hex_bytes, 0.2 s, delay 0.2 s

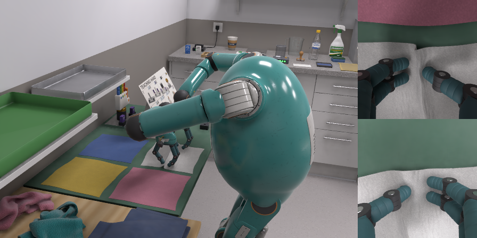R 31 760 1628, 1 100 0, 94 -1 -33, 20, tips 0 -17 142, 12 20 145, -12 19 145. L -31 761 1452, 2 100 0, -94 2 33, 17, tips 0 15 141, 12 -19 144, -12 -19 144. Base. Camera 776, 1 36 93, 100 -3 0

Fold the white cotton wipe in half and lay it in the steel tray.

8047FF81A800800800F938007C482B80083382C80082881E80180281A800800800FA18008428338007E28258007DC822800800800
